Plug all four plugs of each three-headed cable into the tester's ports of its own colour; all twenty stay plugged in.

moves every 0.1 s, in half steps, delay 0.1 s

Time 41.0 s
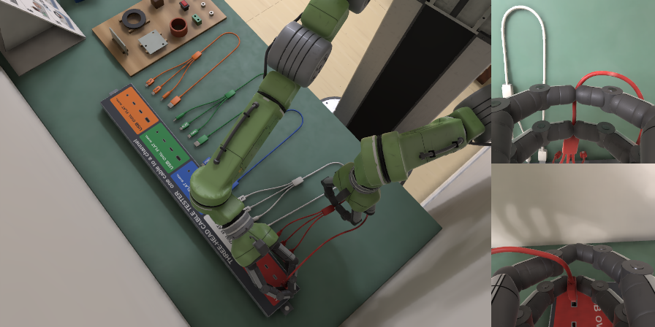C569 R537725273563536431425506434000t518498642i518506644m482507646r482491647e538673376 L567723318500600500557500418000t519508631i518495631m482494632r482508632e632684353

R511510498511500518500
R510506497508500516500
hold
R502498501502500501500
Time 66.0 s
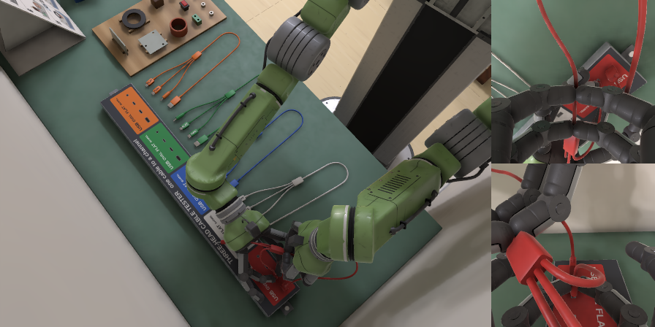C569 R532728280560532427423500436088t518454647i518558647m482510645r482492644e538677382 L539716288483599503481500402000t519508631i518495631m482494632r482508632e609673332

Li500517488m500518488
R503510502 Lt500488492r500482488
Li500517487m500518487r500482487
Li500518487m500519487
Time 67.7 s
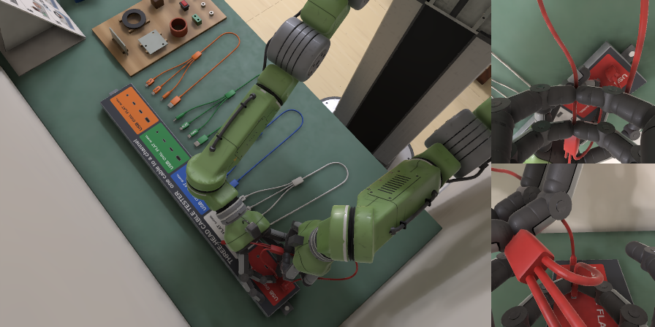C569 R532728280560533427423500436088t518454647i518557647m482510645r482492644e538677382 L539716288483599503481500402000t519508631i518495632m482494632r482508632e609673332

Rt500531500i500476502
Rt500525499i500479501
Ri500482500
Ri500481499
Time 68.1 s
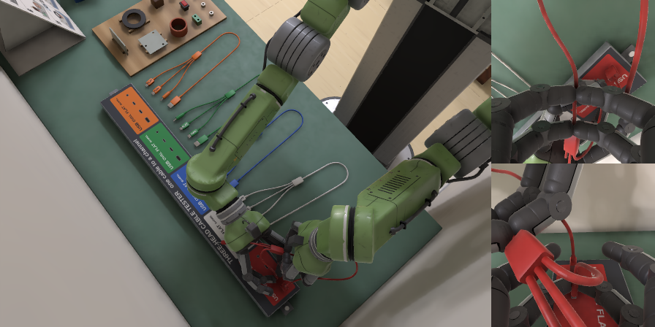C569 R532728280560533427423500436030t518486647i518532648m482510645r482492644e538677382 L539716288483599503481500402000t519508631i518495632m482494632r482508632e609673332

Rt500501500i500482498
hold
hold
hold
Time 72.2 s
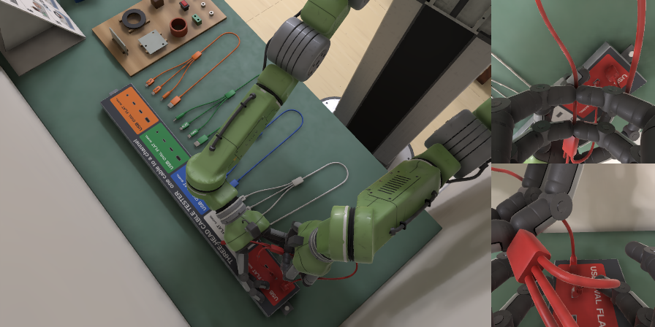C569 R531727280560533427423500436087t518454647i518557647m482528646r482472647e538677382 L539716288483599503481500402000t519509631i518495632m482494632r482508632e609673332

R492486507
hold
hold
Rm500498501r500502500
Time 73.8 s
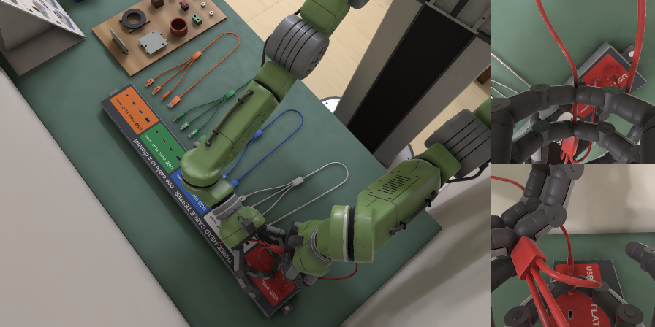C569 R530726281560533427423500436087t518454647i518557647m482507646r482492646e537677383 L539716288483599503481500402000t519509631i518495632m482494632r482508632e609673332

Rm500497496r500503496
Rm500507498r500494498
Rm500510498r500490498
Rm500510499r500489499
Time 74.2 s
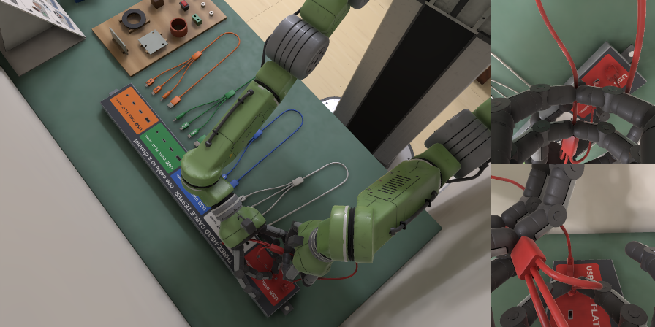C569 R530726281560533427423500436087t518454647i518557647m482512643r482488644e537677383 L539716288483599503481500402000t519509631i518495632m482494632r482508632e609673332

Rm500509502r500491502
Rm500502503r500498503
Rm500499503r500502503
hold
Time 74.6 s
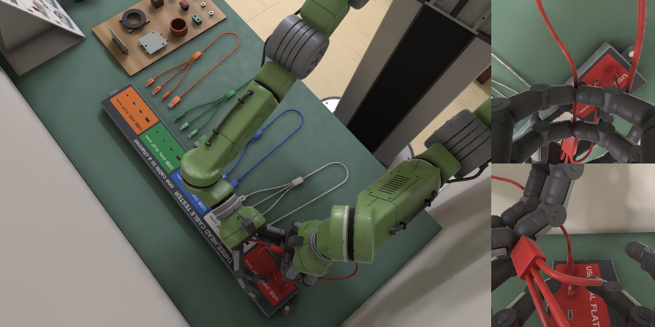C569 R530726281560533427423500436087t518454647i518557647m482518646r482481646e537677383 L539716288483599503481500402000t519509631i518495632m482494632r482508632e609673332

hold
hold
R496496509
R489496515
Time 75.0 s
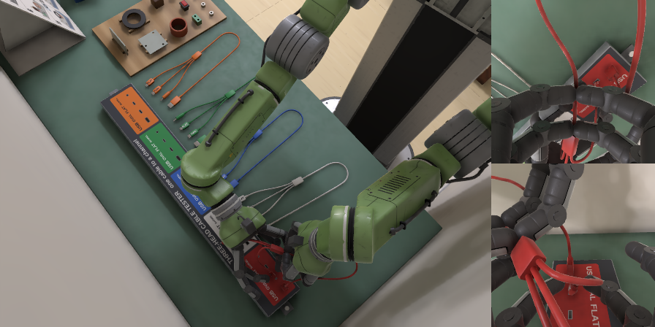C569 R530726281560533427423500436087t518454647i518557647m482517646r482483647e537677383 L539716288483599503481500402000t519509631i518495632m482494632r482508632e609673332

R492496511
hold
hold
hold
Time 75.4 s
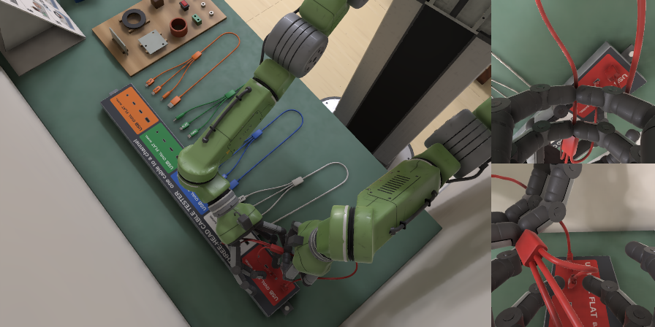C569 R528725283560533427423500436087t518454647i518557647m482517646r482484647e537677384 L539716288483599503481500402000t519509631i518495632m482494632r482508632e609673332

Rm500481493r500519493
hold
Rm500484493r500516493
hold
hold
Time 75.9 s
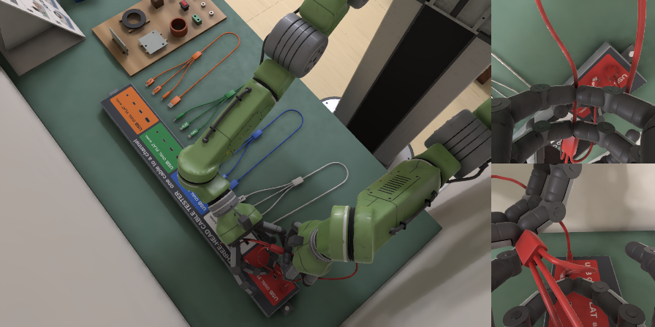C569 R528725283560533427423500436087t518454647i518557647m482506643r482494643e537677384 L539716288483599503481500402000t519509631i518495632m482494632r482508632e609673332

hold
hold
hold
hold
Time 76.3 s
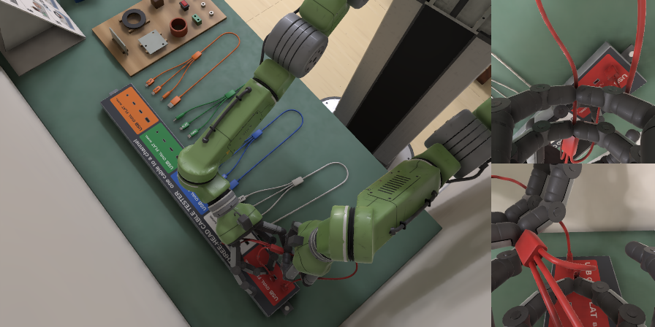C569 R528725282560533427423500436087t518454647i518557647m482506643r482494643e537677384 L539716288483599503481500402000t519509631i518495632m482494632r482508632e609673332

hold
hold
R488498509 L508492499
R475496517 L514486495
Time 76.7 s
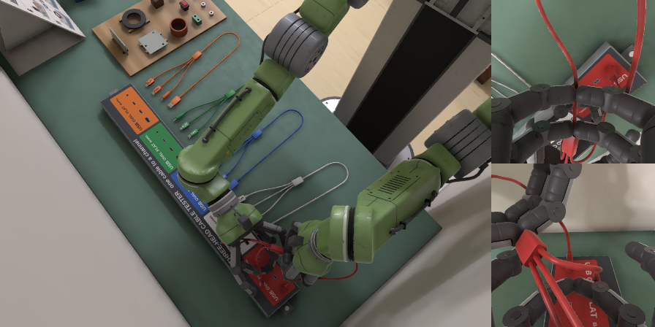C569 R528725283560533427423500436087t518454647i518557647m482506643r482494643e537677384 L539716288483599503481500402000t519509631i518495632m482494632r482508632e609673332

R469494519 L516482495
R471494519 L516484495
R482496511 L510488497
hold
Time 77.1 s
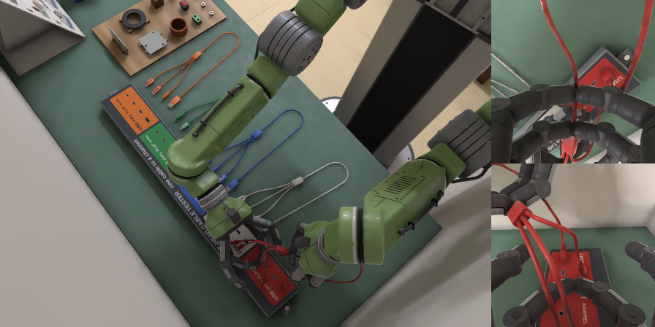C569 R522725286560532427423500436087t518454647i518557647m482506643r482494643e533676384 L542713287483598503481500402000t519509631i518495632m482494632r482508632e611672332

hold
hold
Rm500501502r500499502
Rm500517504r500484504
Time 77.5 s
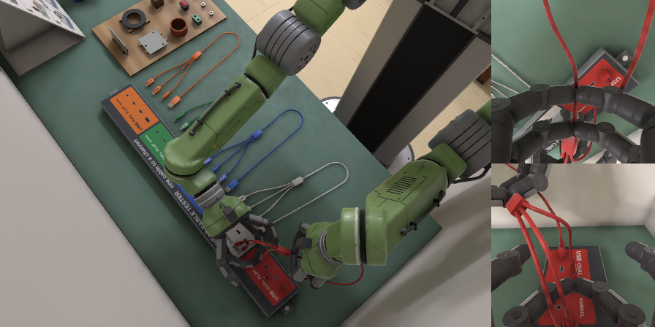C569 R521725286560533427423500436087t518454647i518557647m482506643r482494643e533676384 L542713287483599503481500402000t519509631i518495632m482494632r482508632e610672332

Rr500484503
Rm500515502r500485502
Rm500511501r500488501
Rm500507500r500492500
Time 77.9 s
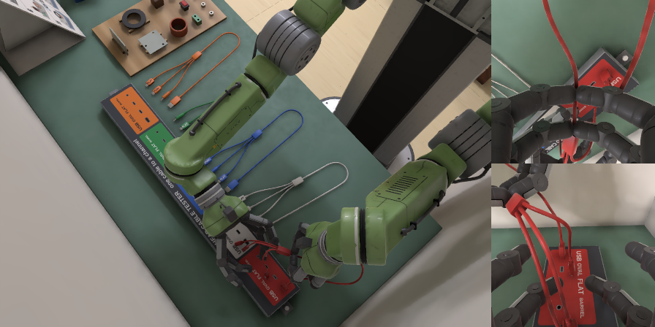C569 R521725286560533427423500436087t518454647i518557647m482522647r482479647e533676384 L542713287483599503481500402000t519509631i518495632m482494632r482508632e610672332

hold
hold
hold
R514504491498500499500
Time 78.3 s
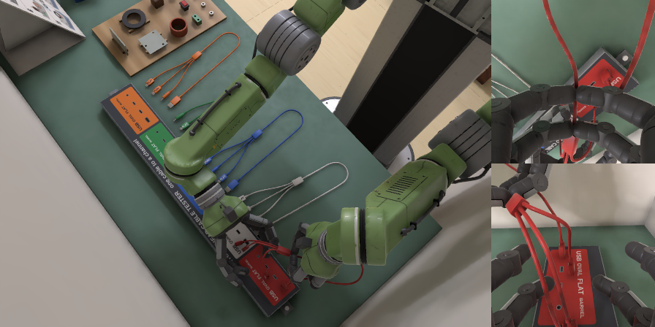C569 R521725286560533427423500436087t518454647i518557647m482527647r482472646e533676384 L542713287483599503481500402000t519509631i518495632m482494632r482508632e610672332

R524510481497500498500
R530514472497500498500
R529512474497500498500
R519506484
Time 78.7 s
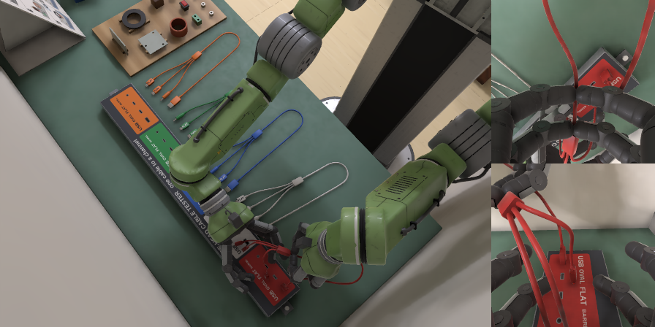C569 R526727282561530427423500436087t518454647i518557647m482528647r482472646e534676381 L542713287483599503481500402000t519509631i518495632m482494632r482508632e610672332

hold
L503498502
hold
hold
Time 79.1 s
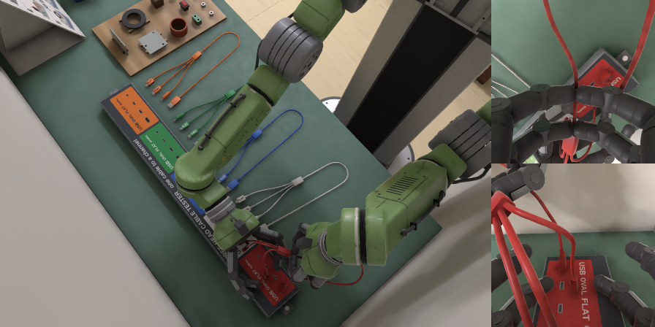C569 R527727280561529426423500436087t518454647i518557647m482528647r482472646e534676380 L542713287483599503481500402000t519509631i518495632m482494632r482508632e611672332

Rm500490500r500508500
Rm500489502r500511502
R502498501m500489502r500511502
Rm500487500r500512500
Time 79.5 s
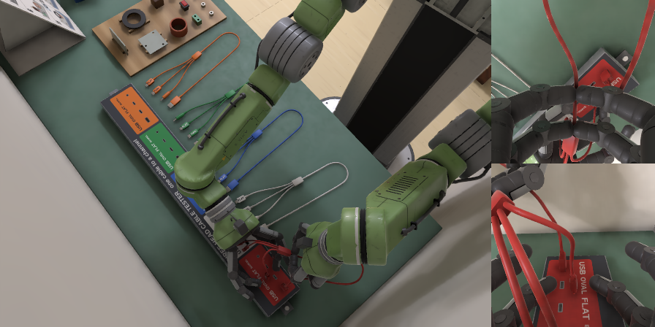C569 R527728280561530426423500436087t518454647i518557647m482520648r482479648e534676380 L542713287483599503481500402000t519509631i518495632m482494632r482508632e611672332

Rm500489498r500512498
Rm500492498
Rr500505499
Rm500496499r500505499
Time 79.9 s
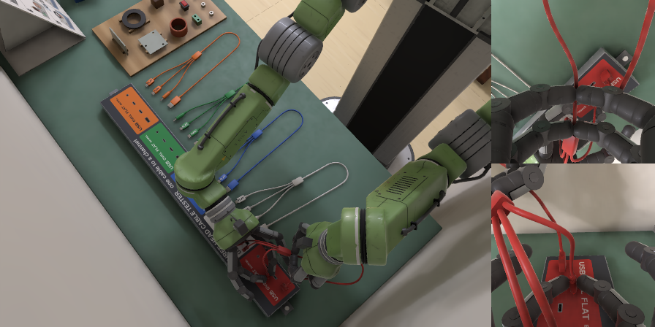C569 R527728280561530426423500436087t518454647i518557647m482510647r482490647e534676380 L542713287483599503481500402000t519509631i518495632m482494632r482508632e611672332

Rm500494498r500506499
Rm500492498r500508498
Rm500491497r500510497
Rm500489496r500511496
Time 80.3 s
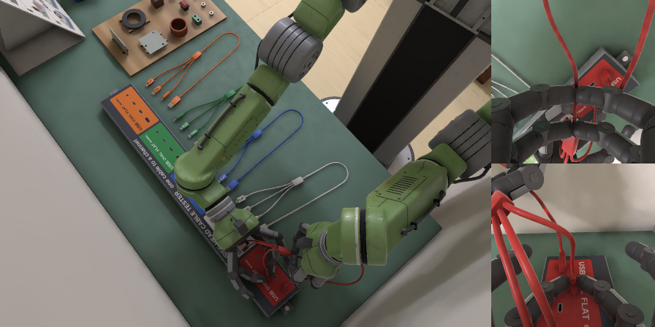C569 R527728280561530426423500436087t518454647i518557647m482510648r482491648e534676380 L542713287483599503481500402000t519509631i518495632m482494632r482508632e611672332

R504496501m500488494r500511495
R518490503505500504500 L502500504500504500500
R530484502510500507500 L501500508500510500500
R530488500515500511500 L502500511500512500500
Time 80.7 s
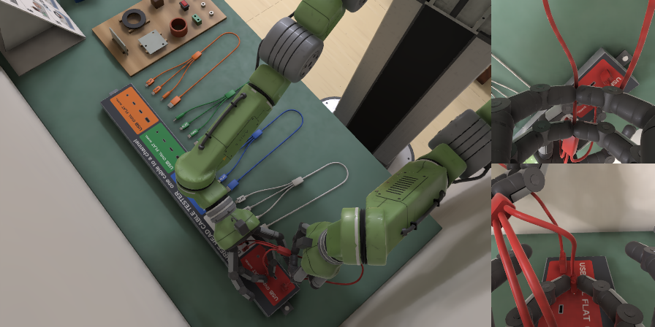C569 R529727280561532427423500436087t518454647i518557647m482509647r482491647e537677382 L542713287483599504479500402000t519509631i518495632m482494632r482508632e611672332

R521496495518500513500 L502500511499512502500
R510500497513500509500
R504500498
hold
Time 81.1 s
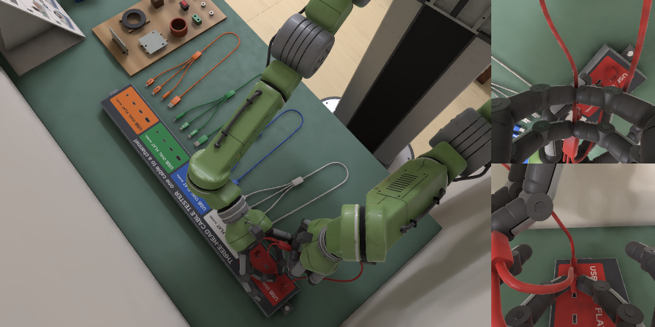C569 R532726280558543431423501436087t518454647i518557647m482509647r482491647e540676383 L542713289483598504473500404000t519509631i518495632m482494632r482508632e611672332

hold
hold
hold
hold
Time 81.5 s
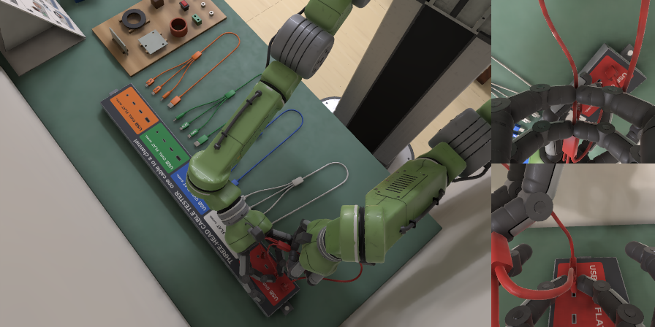C569 R532726280558543431423501436087t518454647i518557647m482509647r482491647e540676382 L542713288483598504473500404000t519509631i518495632m482494632r482508632e611672332

hold
hold
hold
hold
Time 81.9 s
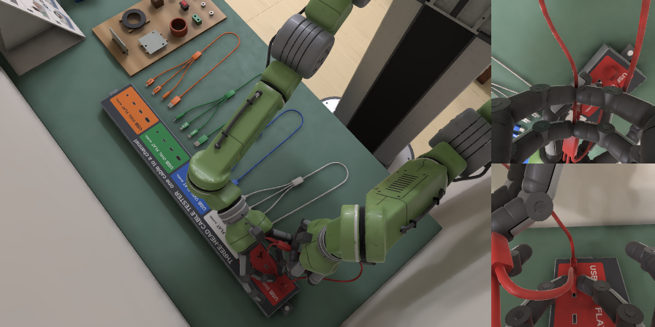C569 R532726280558543431423501436087t518454647i518557647m482509647r482491647e540676382 L542713288483598504473500404000t519509631i518495632m482494632r482508632e611672332

hold
hold
R504502501505502504500
R504506501511502505500
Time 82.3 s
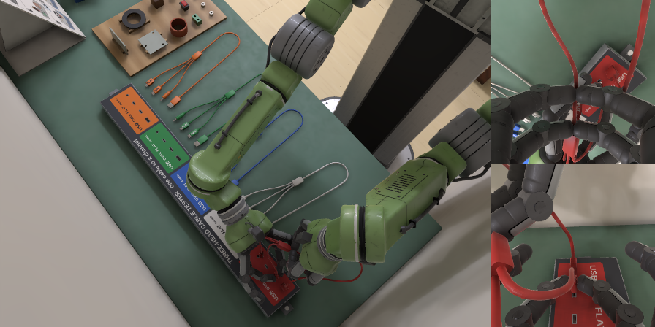C569 R532726280558543431423501436087t518454647i518557647m482509647r482491647e540676383 L542713288483598504473500404000t519509631i518495632m482494632r482508632e611672332

R504504501
R503500500503500502500
hold
hold
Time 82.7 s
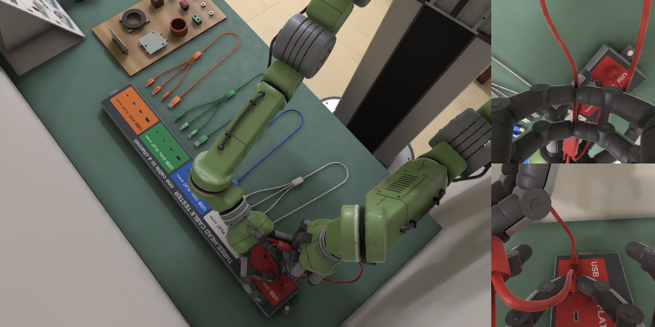C569 R533728280557548433423502437087t518454647i518557647m482509647r482491647e540675382 L542713288483598504473500404000t519508631i518495632m482494632r482508632e611672332

hold
hold
hold
hold
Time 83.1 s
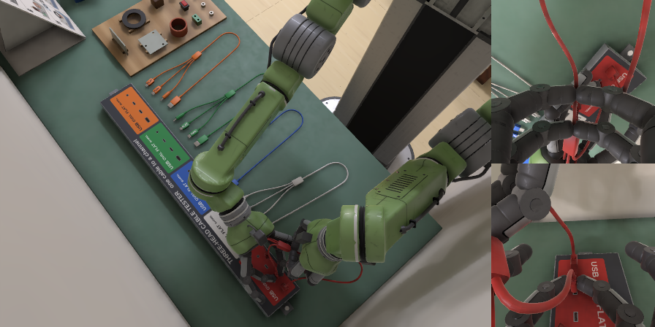C569 R533728280557548433423502437087t518454647i518557647m482509647r482491647e540675382 L542713288483598504473500404000t519509631i518495632m482494632r482508632e611672332

hold
hold
hold
hold
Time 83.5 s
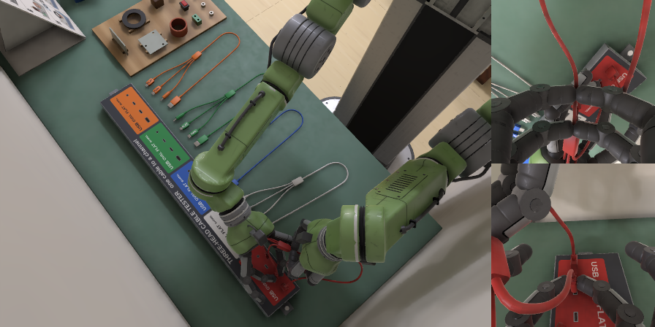C569 R533728280557548433423502437087t518454647i518557647m482509647r482491647e540675382 L542713288483598504473500404000t519509631i518495632m482494632r482508632e611672332

hold
R502500501
R502504501
R502504501
R502504501
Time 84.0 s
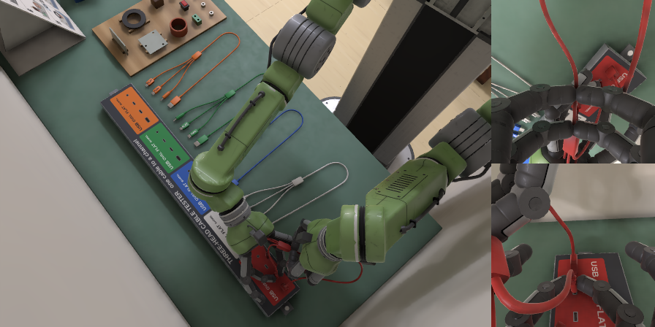C569 R532728279557548433423502437087t518454647i518557647m482509647r482491647e540675382 L542713288483598504473500404000t519509631i518495632m482494632r482508632e611672332

hold
hold
hold
Rm500488493r500511494
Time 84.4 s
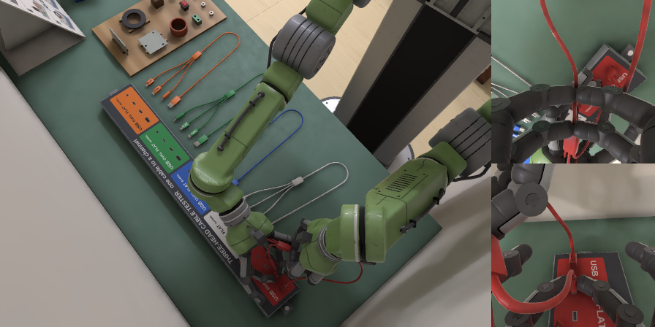C569 R532728279556548433423502437087t518454647i518557647m482509647r482491647e540675382 L542713288483598504473500404000t519508631i518495632m482494632r482508632e611672332

Rm500487493r500511493
hold
Rm500488494
Rr500512495
